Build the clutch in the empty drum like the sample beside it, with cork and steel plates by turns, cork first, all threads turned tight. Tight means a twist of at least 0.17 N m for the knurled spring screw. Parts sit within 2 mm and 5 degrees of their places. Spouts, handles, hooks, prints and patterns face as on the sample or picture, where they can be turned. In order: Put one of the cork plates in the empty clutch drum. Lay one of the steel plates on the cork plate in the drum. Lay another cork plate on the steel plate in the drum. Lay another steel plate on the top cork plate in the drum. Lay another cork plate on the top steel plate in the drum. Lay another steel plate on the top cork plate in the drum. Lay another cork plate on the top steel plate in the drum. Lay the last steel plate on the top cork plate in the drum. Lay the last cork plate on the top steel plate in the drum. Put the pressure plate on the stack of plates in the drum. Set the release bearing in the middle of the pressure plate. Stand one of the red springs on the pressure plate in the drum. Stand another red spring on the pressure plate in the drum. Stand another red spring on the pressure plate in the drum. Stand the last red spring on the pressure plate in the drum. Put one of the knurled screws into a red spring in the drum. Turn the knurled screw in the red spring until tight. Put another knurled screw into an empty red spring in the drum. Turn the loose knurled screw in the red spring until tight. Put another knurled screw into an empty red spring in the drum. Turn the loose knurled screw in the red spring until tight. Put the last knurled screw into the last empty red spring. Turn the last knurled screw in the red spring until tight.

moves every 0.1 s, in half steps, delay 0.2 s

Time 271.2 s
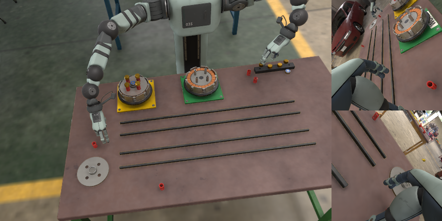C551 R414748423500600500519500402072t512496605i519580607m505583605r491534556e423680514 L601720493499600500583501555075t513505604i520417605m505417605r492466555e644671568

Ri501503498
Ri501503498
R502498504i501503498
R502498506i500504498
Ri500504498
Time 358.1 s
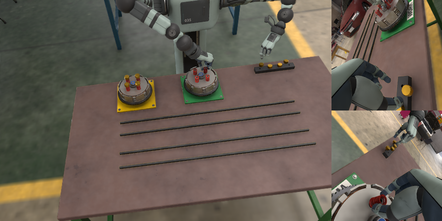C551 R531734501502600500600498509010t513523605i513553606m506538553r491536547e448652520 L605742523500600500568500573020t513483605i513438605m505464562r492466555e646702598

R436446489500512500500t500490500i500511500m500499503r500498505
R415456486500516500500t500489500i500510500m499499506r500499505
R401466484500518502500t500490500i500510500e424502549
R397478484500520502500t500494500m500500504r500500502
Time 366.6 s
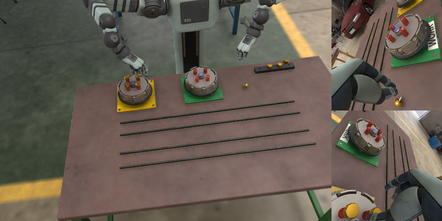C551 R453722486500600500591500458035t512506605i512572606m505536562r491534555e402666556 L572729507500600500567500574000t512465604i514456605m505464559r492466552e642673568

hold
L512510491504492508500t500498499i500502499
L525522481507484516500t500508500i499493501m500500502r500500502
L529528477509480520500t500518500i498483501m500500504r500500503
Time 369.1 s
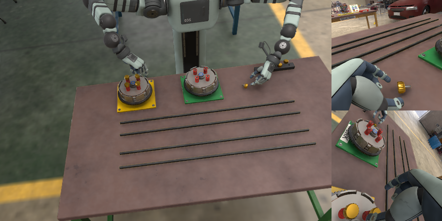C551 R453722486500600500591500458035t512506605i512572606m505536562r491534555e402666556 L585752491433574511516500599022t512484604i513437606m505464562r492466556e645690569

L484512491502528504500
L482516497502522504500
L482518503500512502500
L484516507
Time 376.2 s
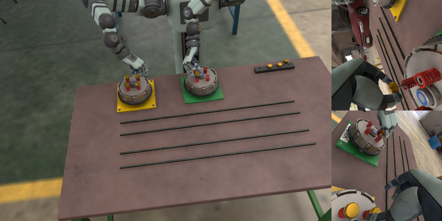C551 R453722486500600500591500458035t512506605i512572606m505536562r491534555e402666556 L517730487546572448576498564010t514477604i514447605m506462553r492464547e556643537

L502508502
hold
L502502504
Lt499484495
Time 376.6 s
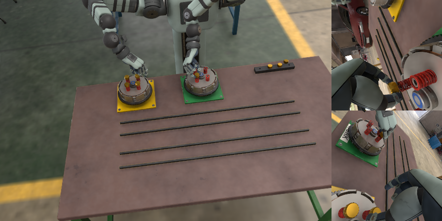C551 R453722486500600500591500458035t512506605i512572606m505536562r491534555e402666556 L517732487546572448576498565010t514477604i514447605m506462553r492464547e556644535

hold
L502498502
Lt500492498i500508498
Lt501500500i501500500
Lt500501500i500499500
hold
Lt500501500i500499500
hold
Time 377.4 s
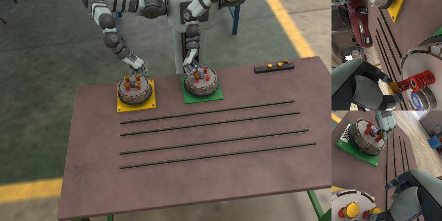C551 R453722486500600500591500458035t512506605i512572606m505536562r491534555e402666556 L517732487546572448576498565014t514479604i514444605m506462553r492464547e556645535

Lt500503500i501497500
hold
Li500498500m500500502r500501502
Lt499501500i499498500m500500505r500501504
Lr500501504
Li499498500m500500505r500501505
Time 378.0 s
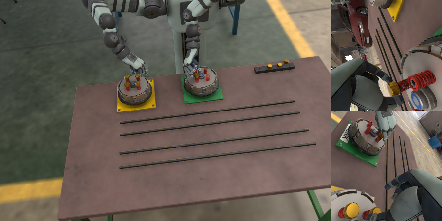C551 R453722486500600500591500458035t512506605i512572606m505536562r491534555e402666556 L517732487546572448576498565017t514482604i514442605m506463554r492464548e556645535

Lt499500500i499499500m500501504r500501504
Lm500501504r500501504
hold
L502490502502500502500
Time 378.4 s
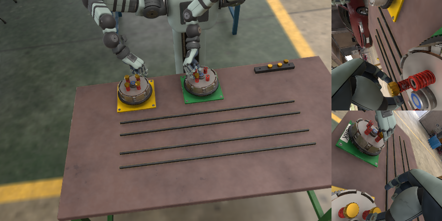C551 R453722486500600500591500458035t512506605i512572606m505536562r491534555e402666556 L517732487546572448576498565018t513482604i513440605m506463561r492466553e556645535

L502476502506498506500
L502470502513496513500
L504478500521496521500
L506486498525494527500
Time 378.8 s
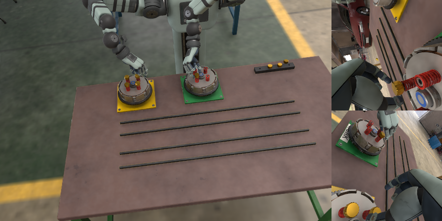C551 R452722486500600500591500458035t512506605i512572606m505536562r491534555e402666556 L517729488544575451576499565018t513482604i513440605m506464562r492466555e558643536

L506492496527492527500
L504492498527494527500
L504492500525494527500
L506490498525492527500
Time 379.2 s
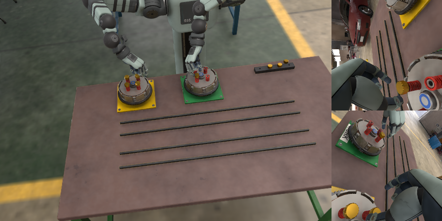C551 R453722485500600500591500458035t512506605i512572606m505536562r491534555e402666556 L517727487530590468573500569018t513482604i513440605m506464562r492466555e573643534

L506492498527492527500
L506492498527494527500
L508490498527494527500
L506490498521494521500
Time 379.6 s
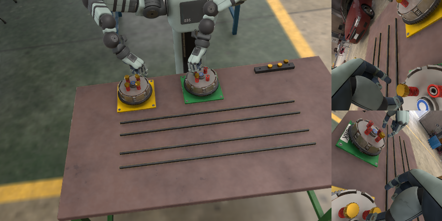C551 R453722486500600500591500458035t512506605i512572606m505536562r491534555e402666556 L517725487512599488569501573018t513482604i513440605m506464562r492466555e586647532

hold
hold
hold
hold
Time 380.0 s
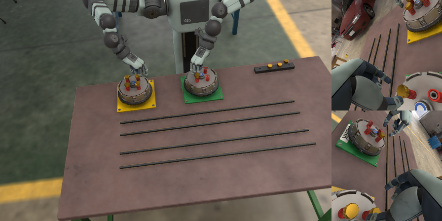C551 R453722486500600500591500458035t512506605i512572606m505536562r491534555e402666556 L518724487500600500567500575018t513482604i513440605m506464562r492466555e594651531

L504508502
L502518502
L502522504
L500522504e501518488
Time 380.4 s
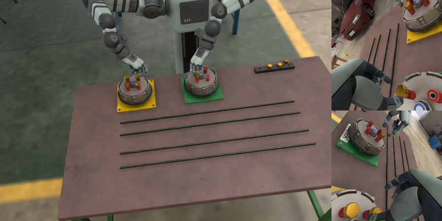C551 R453722486500600500591500458035t512506605i512572606m505536562r491534555e402666556 L518725487500600500567500575018t513482604i513440605m506464562r492466555e594651531

L500520504
L502518504
L502510502
L502504502
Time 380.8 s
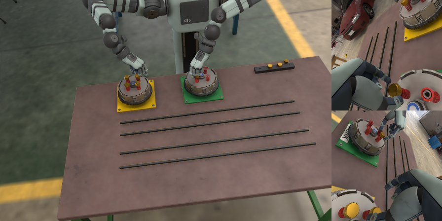C551 R453722486500600500591500458035t512506605i512572606m505536562r491534555e402666556 L517730487500600500567500575018t513482604i513440605m506464562r492466555e594654529

hold
hold
L516498509t500501500i500499500
L527498515
L515496519
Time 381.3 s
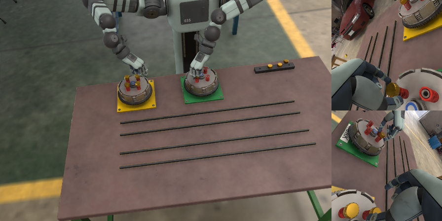C551 R453722486500600500591500458035t512506605i512572606m505536562r491534555e402666556 L517731487500600500567500575018t513482604i513440605m506464562r492466555e594655528

L499498522
L497500528500500500500i500507499
L502500536i501510499
L529500535i501512499
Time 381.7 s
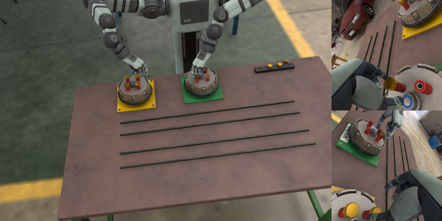C551 R453722485500600500591500458035t512506605i512572606m505536562r491534555e402666556 L519731490500600500566500575023t513483604i512431606m506464562r492466555e596654530

L549500522i501515499
L547500482i500515498
L520500455i500504499
L484500463i500497501
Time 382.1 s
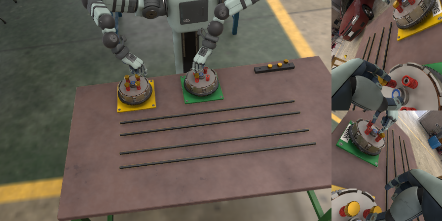C551 R452722486500600500591500458035t512506605i512572606m505536562r491534555e402666556 L523731496500600500567500574019t513483604i513439605m506464562r492466555e601653532

L460498488i499494501e467506479
L464498508e475504485
L473498523i500495501
L487498533
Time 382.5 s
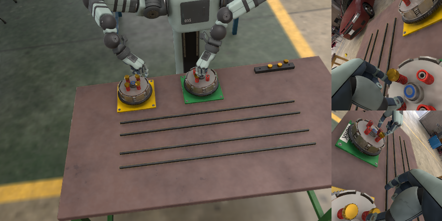C551 R453722485500600500591500458035t512506605i512572606m505536562r491534555e402666556 L523731488501600500566499575017t513483604i512443605m506464562r492466555e599655530

L502498538i502504500
L529498533i502507499
L549498520i502509499
L545500484i500512499
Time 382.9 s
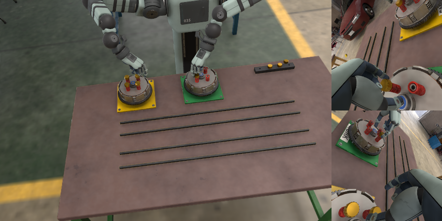C551 R452722486500600500591500458035t512506605i512572606m505536562r491534555e402666556 L519731493500600500567500575023t513483604i512431606m506464562r492466555e596653530

L522500455i499507499
L486500463i499501500
L465500486i499497500
L464498508i499495501
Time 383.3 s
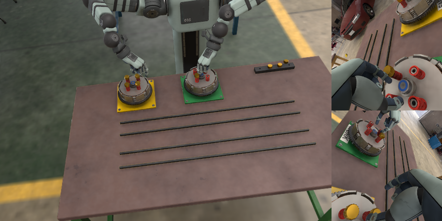C551 R453722486500600500591500458035t512506605i512572606m505536562r491534555e402666556 L526731491500600500567500575018t513483604i514442605m506464562r492466555e602655532

L471498523i500494501
L482498535
L500498542
L528498537i502507500e532502511
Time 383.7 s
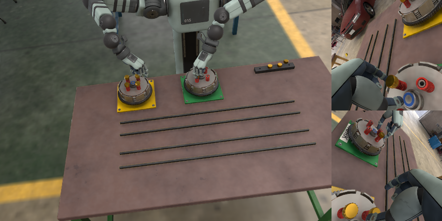C551 R453722485500600500591500458035t512506605i512572606m505536562r491534555e402666556 L519731490500600500566500575022t513483604i511432606m506464562r492466555e596653530

L551500520i501510499
L547500484i500511499
L522500455i499506499
L486502463i499500500
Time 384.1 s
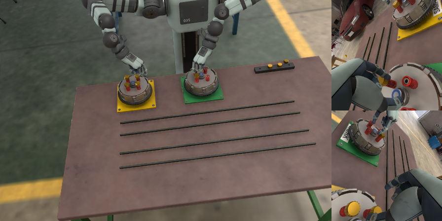C551 R452722486500600500591500458035t512506605i512572606m505536562r491534555e402666556 L523731496500600500567500574021t513483604i515436606m506464562r492466555e601654532

L462500488i499498500
L464496508i499496501
L471496523i500495501
L482498537
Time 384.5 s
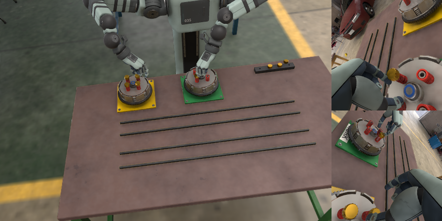C551 R453722485500600500591500458035t512506605i512572606m505536562r491534555e402666556 L523732488501600500566499575018t513483604i512442605m506464562r492466555e599655530

L500498542i502505500
L529498535i503509499
L551500520i502511499
L547502486i500512499e536516506
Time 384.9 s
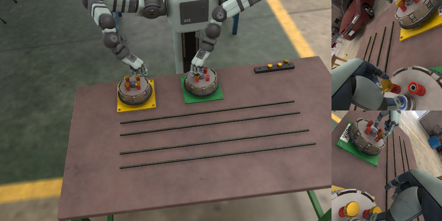C551 R452722486500600500591500458035t512506605i512572606m505536562r491534555e402666556 L519731493500600500567500575024t513483604i512430606m506464562r492466555e596653530

L522500455i499507499
L486500463i499500500
L462498488i499497500
L464498510i499495501
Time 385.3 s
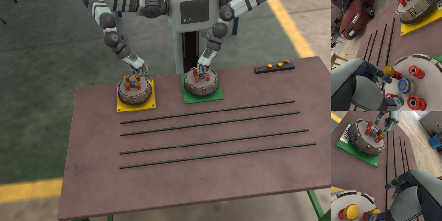C551 R453722485500600500591500458035t512506605i512572606m505536562r491534555e402666556 L526732489500600500566500575018t513483604i514442605m506464562r492466555e601655531

L471498525i500495501
L480498539i501499500
L500498542i502505500
L529498535i502509500
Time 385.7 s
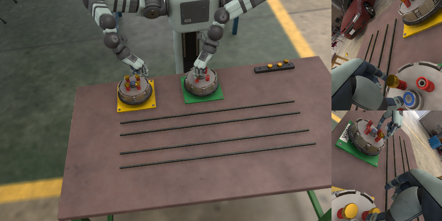C551 R453722485500600500591500458035t512506605i512572606m505536562r491534555e402666556 L520732489500600500566500575022t513483604i511433606m506464562r492466555e596655529

L551500520i501511499
L547502484i500511499
L524500453i499505499
L496500458i499499500
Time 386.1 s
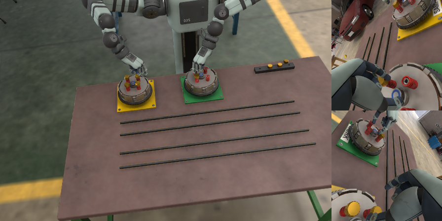C551 R452722486500600500591500458035t512506605i512572606m505536562r491534555e402666556 L523731496500600500567500574020t513483604i514437606m506464562r492466555e601654532

L477502481e479510483
L459500518
L450498540i500499500
L443498518
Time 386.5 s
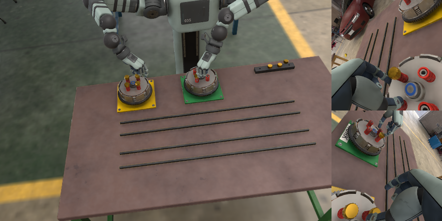C551 R453722485500600500591500458035t512506605i512572606m505536562r491534555e402666556 L524732488500600500567500575019t513483604i513440605m506464562r492466555e600656530

L455498476i502507500
L496498450i500502500
L540500452
L563500489
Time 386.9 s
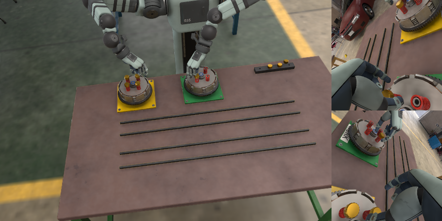C551 R452722486500600500591500458035t512506605i512572606m505536562r491534555e402666556 L512732487500600500567500575019t513483604i513439605m506464562r492466555e590655526

L559500527t492495500
L510498552t495496500e516494509
L462498552t498498500
L439498519i501502500
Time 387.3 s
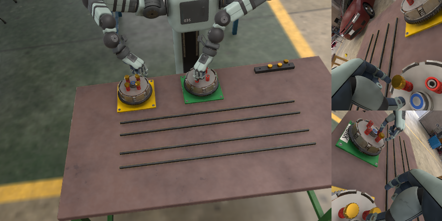C551 R453722485500600500591500458035t512506605i512572606m505536562r491534555e402666556 L522732486500600500566500575020t514484604i513439605m506464562r492466555e598656529

L449498480i502509500
L496498452i501503500
L542502452i500501500
L563500487
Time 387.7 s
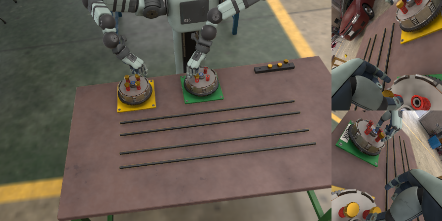C551 R452722486500600500591500458035t512506605i512572606m505536562r491534555e402666556 L512732487501600500567500575019t512482605i513439605m506464562r492466555e590655526

L557500524t493496500
L508500552t496497499i500499500
L462498552t498499500e474492497
L439498519i501502500
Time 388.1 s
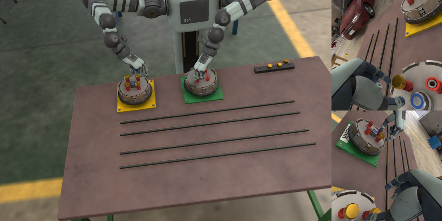C551 R453722485500600500591500458035t512506605i512572606m505536562r491534555e402666556 L522732486500600500566500575020t514484605i513439605m506464562r492466555e598655529

L451498478i502509499
L496498450i500503500
L538502452
L541502488
